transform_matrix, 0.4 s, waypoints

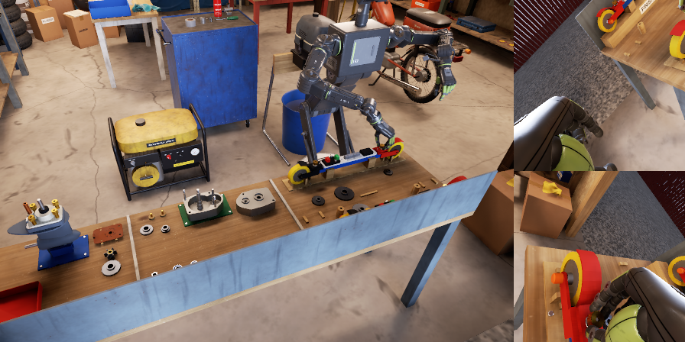R 531 -133 105, -1 0 -100, 62 78 0, 14, tips 15 32 124, 22 62 126, 4 62 125, -13 55 122, -28 58 110. L 401 286 224, 0 -1 -100, -96 27 0, 23, tips 15 -21 125, 15 -73 126, 6 -43 74, -10 -40 66, -21 -39 59. Base. Camera 1605 -1225 1089, -71 30 -64, 37 93 1
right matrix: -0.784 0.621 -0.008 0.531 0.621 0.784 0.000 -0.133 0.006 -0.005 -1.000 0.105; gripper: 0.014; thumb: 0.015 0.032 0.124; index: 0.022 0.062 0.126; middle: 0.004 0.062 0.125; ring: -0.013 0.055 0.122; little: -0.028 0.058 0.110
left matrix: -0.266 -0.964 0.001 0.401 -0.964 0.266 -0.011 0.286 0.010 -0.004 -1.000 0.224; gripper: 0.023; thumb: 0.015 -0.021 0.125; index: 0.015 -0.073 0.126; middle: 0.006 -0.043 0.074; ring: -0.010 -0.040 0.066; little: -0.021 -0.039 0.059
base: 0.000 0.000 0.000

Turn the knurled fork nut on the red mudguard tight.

right matrix: -0.305 0.952 0.000 0.530 0.952 0.305 -0.001 -0.132 -0.001 -0.001 -1.000 0.104; gripper: 0.000; thumb: 0.021 0.074 0.102; index: 0.020 0.037 0.115; middle: 0.005 0.048 0.119
left matrix: -0.266 -0.964 0.002 0.400 -0.964 0.266 -0.011 0.286 0.010 -0.005 -1.000 0.224; gripper: 0.022
